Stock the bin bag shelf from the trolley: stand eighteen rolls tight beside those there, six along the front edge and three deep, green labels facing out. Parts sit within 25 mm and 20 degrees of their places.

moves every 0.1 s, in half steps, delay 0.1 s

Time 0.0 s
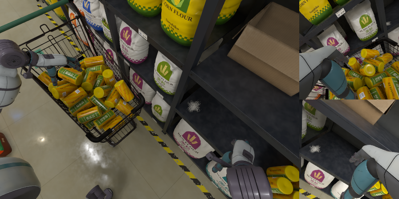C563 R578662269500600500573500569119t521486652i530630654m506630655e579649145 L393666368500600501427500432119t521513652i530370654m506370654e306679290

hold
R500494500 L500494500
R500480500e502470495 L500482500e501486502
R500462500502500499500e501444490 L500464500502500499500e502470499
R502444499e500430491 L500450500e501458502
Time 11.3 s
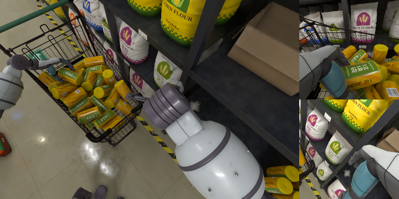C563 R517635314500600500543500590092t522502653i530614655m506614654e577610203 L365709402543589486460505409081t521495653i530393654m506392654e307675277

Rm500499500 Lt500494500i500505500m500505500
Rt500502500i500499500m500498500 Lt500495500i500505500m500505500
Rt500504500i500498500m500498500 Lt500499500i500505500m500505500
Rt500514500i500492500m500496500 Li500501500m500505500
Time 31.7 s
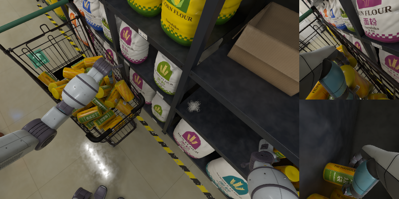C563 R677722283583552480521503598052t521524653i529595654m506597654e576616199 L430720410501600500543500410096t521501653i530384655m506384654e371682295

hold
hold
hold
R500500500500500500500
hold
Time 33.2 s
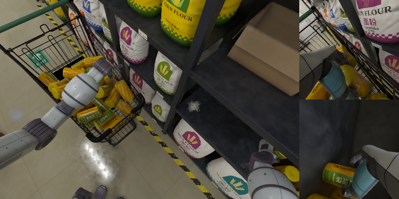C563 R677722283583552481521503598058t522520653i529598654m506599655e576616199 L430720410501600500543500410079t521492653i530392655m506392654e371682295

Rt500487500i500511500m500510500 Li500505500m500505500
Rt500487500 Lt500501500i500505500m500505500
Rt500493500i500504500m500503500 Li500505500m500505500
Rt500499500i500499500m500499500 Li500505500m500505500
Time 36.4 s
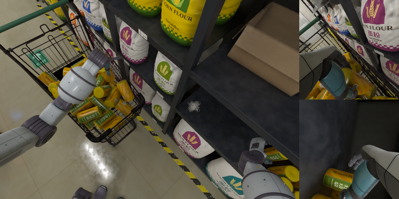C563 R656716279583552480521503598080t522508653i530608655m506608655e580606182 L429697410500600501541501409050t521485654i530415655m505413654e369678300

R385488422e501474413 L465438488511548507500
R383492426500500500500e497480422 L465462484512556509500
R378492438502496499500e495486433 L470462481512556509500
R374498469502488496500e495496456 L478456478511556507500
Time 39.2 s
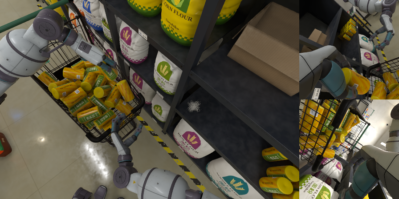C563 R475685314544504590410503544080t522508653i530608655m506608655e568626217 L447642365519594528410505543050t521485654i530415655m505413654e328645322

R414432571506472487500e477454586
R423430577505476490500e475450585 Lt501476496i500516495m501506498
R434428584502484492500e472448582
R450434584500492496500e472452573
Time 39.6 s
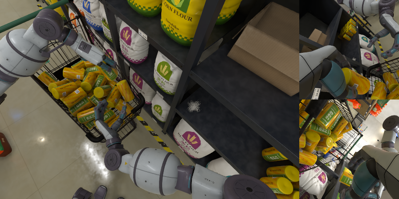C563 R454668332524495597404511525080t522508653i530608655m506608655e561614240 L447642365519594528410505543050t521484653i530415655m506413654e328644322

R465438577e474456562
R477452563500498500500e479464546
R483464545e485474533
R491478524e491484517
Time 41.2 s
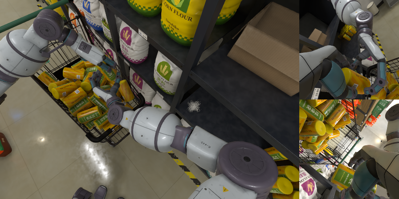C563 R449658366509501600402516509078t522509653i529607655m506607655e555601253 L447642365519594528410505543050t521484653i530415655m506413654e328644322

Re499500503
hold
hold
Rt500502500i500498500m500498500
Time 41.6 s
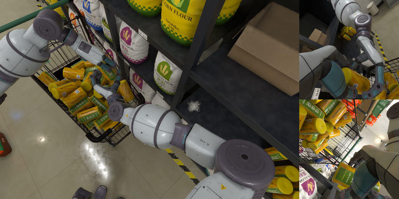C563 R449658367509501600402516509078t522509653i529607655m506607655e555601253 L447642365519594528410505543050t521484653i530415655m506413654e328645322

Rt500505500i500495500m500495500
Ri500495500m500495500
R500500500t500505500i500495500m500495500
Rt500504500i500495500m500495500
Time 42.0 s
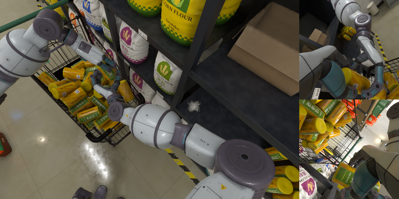C563 R449658367509501600402516509069t522513653i529602655m506602655e555601253 L447642365519594528410505543050t521484653i530415655m506413654e328645322

Rt500504500i500495500m500495500
Rt500504500i500495500m500495500
Rt499504500i501500500m500495500
Rt499504500i500501500m500499500
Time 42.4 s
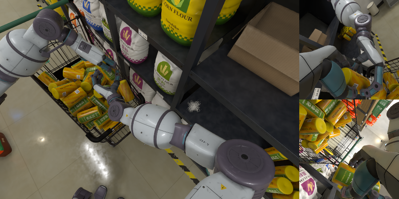C563 R449658367509501600402516509059t522518653i530598655m506597655e555601254 L447642365519594528410505543050t522484653i530415655m506412654e328645322

Rt500504500i500501500
Rt500504500
Rt500504500
Rt500499500
Rt500507499i500494500m500496499
Rt501516497i500488499m500493498
Rt502523496i500485498m500491498
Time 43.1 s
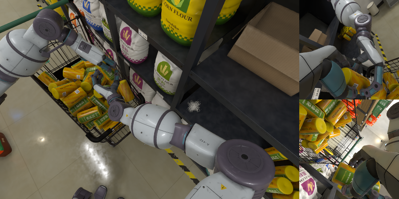C563 R449658367509501600402516509055t521522653i530597655m506597655e555601253 L447642365519594528410505543050t522484653i530415655m506412654e328645322

Rt502522496
Rt502523495i500485497m500490498
hold
Ri500485498
hold
L500500500t502484498i499513497m500504499
Lt501494500i500504499m500501500
Lt500501500i500499500m500499500
L499498498
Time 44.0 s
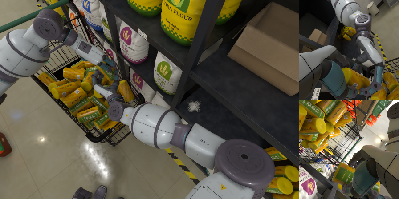C563 R449658367509501600402516509049t522525653i530595654m505595654e555601254 L447642365519594528410505543049t522483653i530414655m506413654e328645322

Lm500499500
Lt500501500i500500499m500499500
L500498500t500502500i500498500m500497500
Lt500505500i500492500m500491500
L499498498t500507500i500483500m500487500
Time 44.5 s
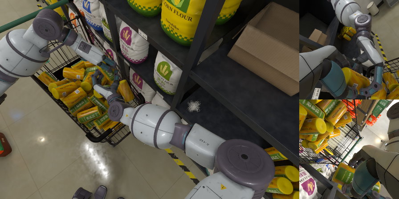C563 R449658367509501600402516509051t522524653i530595655m505595654e555601254 L447642365519594528410505543054t522486653i530412654m506411654e328645322

Lt500508500i500483500m500487500
L499498498t500508500i500486500m500488500
Lt500509500i500490500m500489500
Lt500510500i500491500m500489500
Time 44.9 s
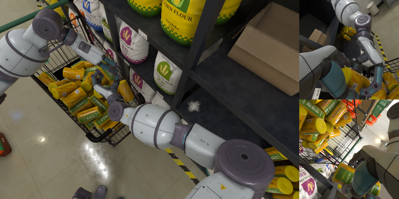C563 R449658367509501600402516509051t522524653i530595655m505595654e555601253 L447641365519594528410505543082t522495654i530392655m506394655e328644322

Rt500523495m501491498 L500498500i500493500m500492500
R503502498 L499494498t500503500
R514512485501504502500 L496476493t500499500
R527524467499508503500 L489456486t500497500
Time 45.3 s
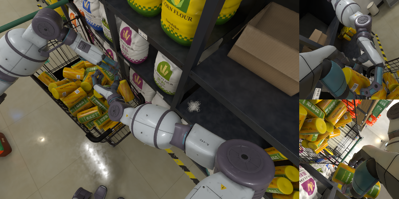C563 R450658367510501600402516509051t522524653i530595655m506595654e556603252 L447640364519594528410505543099t521504654i530384655m506384655e328644322

R542538449499512503500e523526460 L477440486500492500500
R554550435500518504500e527534448 L463442492500482500500
R564562424500522507500e529546436 L446490519499464498500
R570566418500522507500e529552424 L434542542498450497500
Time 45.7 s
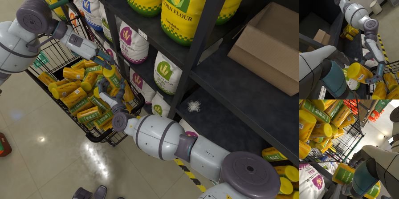C563 R460668355520502598403513520051t522524653i530595655m506595654e562610241 L441629363517594530406505534096t522501654i530384655m506384655e321640322

R574566418500524504500e530550419 L428568555497444495500
R580562419500524504500e528544418 L429568557498442497500
R585560421500524504500e525538417 L429570557496442498500
R588556421500526504500e523532418 L432570557497442499500
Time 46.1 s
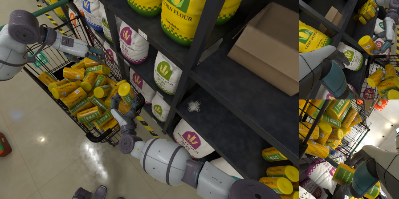C563 R477682338536504593407509536051t522524653i530595655m506595654e568619224 L426643374506595532401509494096t522501654i530384655m506384655e306643311

R589552423501526506500e520526420 L430570558497442499500
R589554423501526506500e516522422 L430572558497442499500
R592550424500526504500e515516423 L428570560496442500500e488530465
R593548425499526503500e512512427 L430570558496442500500
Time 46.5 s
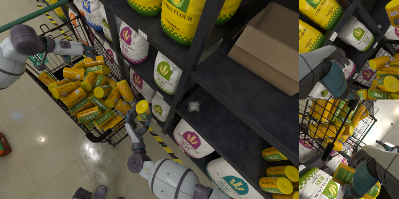C563 R495692323551506586414505551051t522524653i530595655m506595654e571623211 L412656385496596529410509458096t522501654i530384655m506384655e301646305

R597548428499526503500e511508430 L430572558496440500500
R598546429500526504500e509504434 L428572560494440501500
R598542429500526504500e507502438 L430570561494442501500
R600540430500526504500e506500440 L430572561492442502500
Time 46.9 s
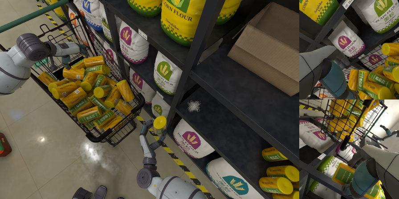C563 R516702307566508575425503566051t522524653i530595655m506595654e574625196 L397670397486597520436507423096t522501654i530384655m506384655e302653299

R601540432499526503500e504498444 L428574560492442502500
R602536434501526502500e504494449 L430568558492444502500
R605532434501528502500e503492454 L438560552492450502500
R606536431499528503500e502492457 L445558545492456502500
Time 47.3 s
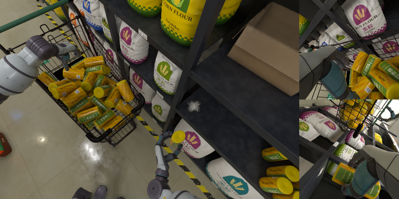C563 R542711290580510559440501580051t522524653i530595655m506595654e575623181 L380686411481598504478500403096t522501654i530384655m506384655e310660300

R607528438499526503500e502490461 L457542537495466503500
R610528438499526503500e502490461 L468532529497474502500
R610526438501526502500e501490467 L483520515498486501500
R611522440501528502500e501490471 L494504506
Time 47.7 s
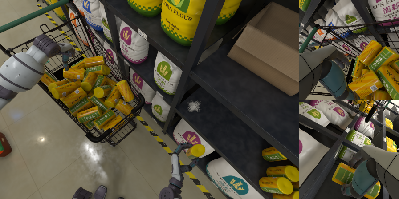C563 R563718278588512545455500589051t522524653i530595655m506595654e576621174 L372694417481598495499495400096t522501654i530384655m506384655e315661302

R612522442498528501500e501490474
R612522442498526501500e501490478
R618512448501526502500e502486480 L500498500
R620510451499526503500e503486482
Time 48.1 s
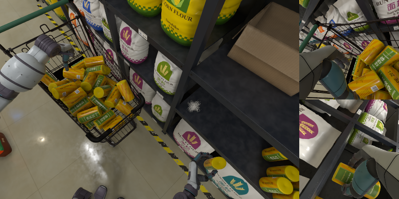C563 R591723263596513525475499597051t522524653i530595655m506595654e576618167 L371694417480598495501495400096t522501654i530384655m506384655e316661302

R621508453498526501500e502488485
R621504457500526500500e502490492
R621506476500522500500e500496504
R620510505498516501500e501506521
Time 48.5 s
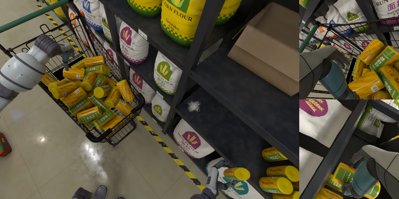C563 R614725253599513509491500600051t522524653i530595655m506595654e576617165 L371694417480598495501496400096t522501654i530384655m506384655e315661302

R616510537e500514539
R608512559e499520552
R593508565e496522556
R576508557e494522552
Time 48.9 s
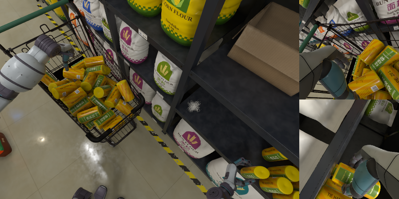C563 R639727259599513501498500600051t522524653i530595655m506595654e576620173 L371695417480598495501495400096t522501654i530384655m506384655e315661302

R557506545e495520543
R541504534e496516533
R520502518
R507498508
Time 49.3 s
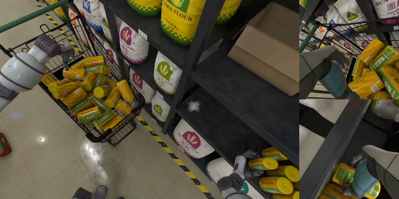C563 R653729268599514501499500600051t522524653i530595655m506595654e575624182 L371695417480598495501495400096t522501654i530384655m506384655e315661302

hold
hold
hold
hold
R499500503
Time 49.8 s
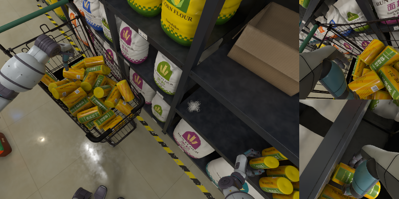C563 R654729269599514502498500600051t522524653i530595655m506595654e575624183 L371695417480598495501495400096t522501654i530384655m506384655e315661302

hold
R498498501
hold
hold
Rt499523495
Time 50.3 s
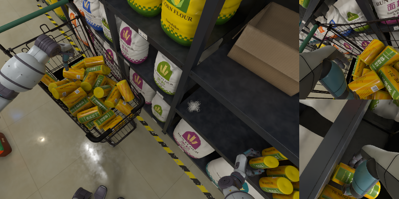C563 R653729269599514502498500600051t522524653i530595655m506595654e575624183 L371695417480598495501495400096t522501654i530384655m506384655e315661302

R506500499 L497512499
R520500498499496503500 L493536500501502497500
R531502498498494504500 L487566498500504496500
R536502497499494503500 L482588497500506496500
R529508499498494501500 L482596497500504496500
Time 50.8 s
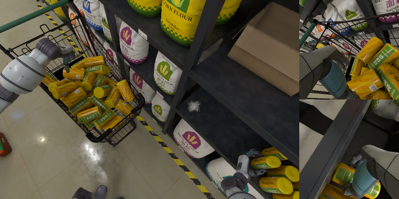C563 R658730269599516504496501600051t521524653i530595655m506595654e575625183 L369704417482598495499495400096t522501654i530384655m506384655e314664298

R522512498 L484592496
R513510499 L488574496
R504504500 L492556495
L495534499
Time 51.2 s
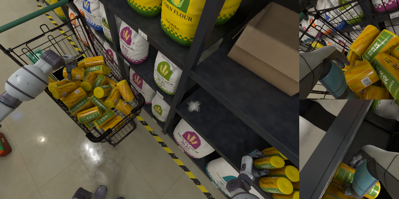C563 R662732269599516506494502600051t521524653i530595655m506595655e574626185 L366721417483598495498495400096t522501654i530384655m506384655e315668294

hold
hold
hold
Rt501512498i500493499m500496499 Lt500498500i499502500m500503500
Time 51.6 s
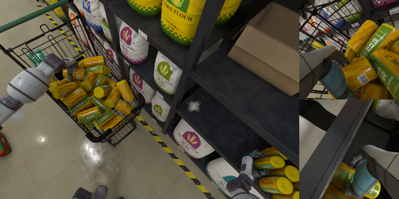C563 R662732268599516506494501600051t520524653i530595655m506595655e574627185 L366725416483599496498495400096t522501654i530384655m506384655e316669293

Rt501500500i500500501m500499500 L500500500t500496500i499504500m500505500
Rt500499500i500501500m500501500 Li500504500
Lt500497500i500504500m500505500
Rt500501500i500501500m500501500 Lt500497500i500503500m500505500
Rt500501500i500501500m500501500 Lt500497500i500504500m500505500
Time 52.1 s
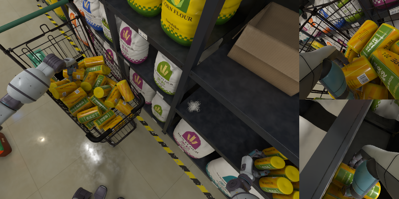C563 R662732269599516506494502600056t521520653i530597655m506597655e574627185 L366725416483599496498495400087t522497654i530388655m506389655e315669293

Rt500497500i500504500m500505500 Lt499497500i500504500m500505500
Rt500492500i500508500m500509500 Lt499497500i500504500m500505500
Rt501488499i500512499m500512499 Lt500497500i500504500m500505500
Rt501489500i500509500m500508500 Lt500497500i500504500m500505500
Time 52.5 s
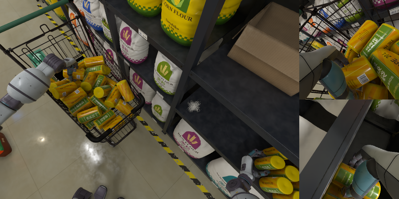C563 R662732269599516506493502600065t521517653i530602655m506602655e574627185 L366725416483599496498495400079t521493654i530393655m506396655e315669293

Rt501495500i500503500m500502500 Lt500497500i500504500m500505500
Ri500499500 Lt500497500i500504500m500505500
Rt500501500 Lt500501500i500504500m499500500
Li500505500m500499500
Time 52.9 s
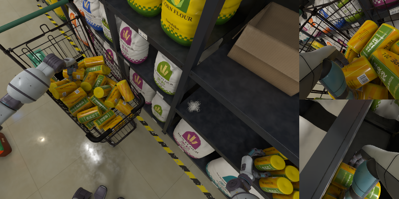C563 R662732269599516506494502600081t522507653i530609655m506609655e574627185 L366725416483599496498495400071t521491654i530398655m506400655e315669293

Li500505500
Lt500497500i500502500m500502500
Lt501487500i500507499m500505499
Lt501478498i500512498m500508498
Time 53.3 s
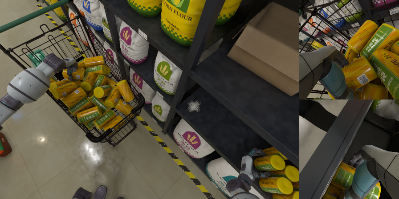C563 R662732269599516506494502600080t521508653i530608655m506608655e574627185 L366725417483599496498495400070t521491654i530401655m506400655e315669293

R490498499 L502490499t501476498i500515498m500508498
R471496499 L503470501t501476497i500517497m500510498
R447492497e507480481 L504442502t502476497i500518497m500511498
R422490491e510476473 L505416501m500511498
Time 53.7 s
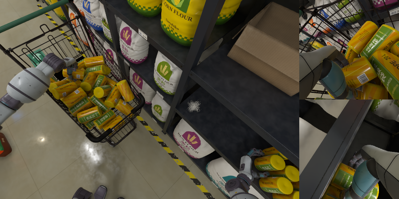C563 R658731269599516506493502600080t521508653i530608655m506608655e575624182 L366721417483599496498495400062t521486653i530403654m506403654e314667294

R403486479e508472460 L511394498499502498500e481468523
R389486459e507472446 L518382491494508494500
R381480457501498502500e506472445 L530376484489516490500
R374482469501494502500e503478451 L546382475483522484500
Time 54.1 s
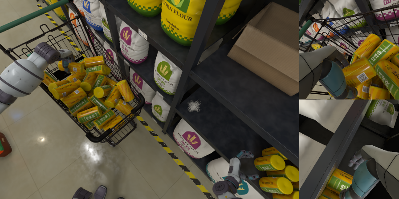C563 R640728264598516506493502600080t521508653i530608655m506608655e576620175 L368702416485599495495494400056t522483653i530407654m506407654e311662298

R374480492502488503500e502480464 L559384469481526481500
R373482514502484503500e499488479 L564390466479530477500t501477497i500517498m500510499
R373482530503480505500e500492488 L569394463476532475500
R372484533501478506500e501496495 L574402460473534474500
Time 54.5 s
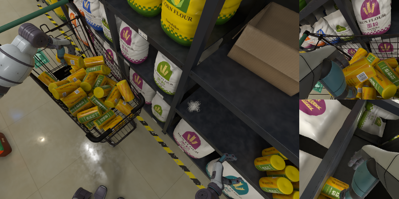C563 R613724262597519514486500599080t521508653i530608655m506608655e577615167 L380678409495599486475485404054t522482653i530408654m506408654e312656304

R376478535501478506500e502496499 L580410459472536473500
R379470540501476506500e500496500 L585416458468538470500
R379466543504476507500e500498504 L586424457467538469500
R379466543502476508500e501500509 L588438456466536471500e561482543
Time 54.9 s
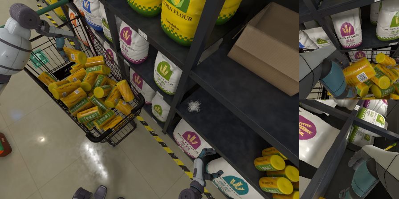C563 R583717271592523532468498595080t521508653i530608655m506608655e577614166 L399657398509592463444474421052t521482653i530409655m506409655e325651316

R380464545501476506500e503502512 L590450455466536471500e540466543
R384458547503476505500e500502516 L588456456464536471500e538462540
R386458548503476505500e501504521 L585472456462534472500e543470532
R387456549501476506500e501504525 L590488455462532472500e550480528
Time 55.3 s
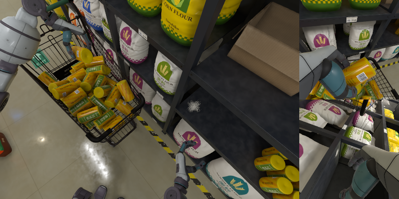C563 R557709281584527547453494588080t521508653i530608655m506608655e577615170 L418647387513578439421471446052t521482653i530409655m506409655e334645324

R388454551502476508500e501504529 L592502456462532472500e563494523
R390452550504476507500e500506535 L592516456460532473500e573500517
R393450551503476505500e500506539 L585530458462530476500e574506511
R395446554503476505500e499504545 L573536463467524480500e573510505
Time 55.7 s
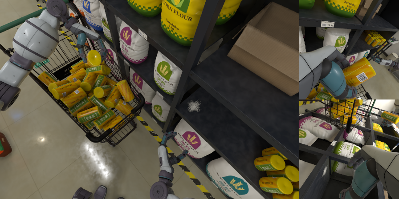C563 R536701290575529559441491580080t521508653i530608655m506608655e577615175 L434647378509559420407476472052t521482653i530409655m506409655e344644327

R396444556501476506500e499502549 L560540468474520483500e559508502
R396442556503476505500e498502555 L548532476480514486500e549504503
R398440555503476505500e497500560 L530520484488508491500e533502501
R399440557501478506500e495498566 L514510492493504497500e516504500
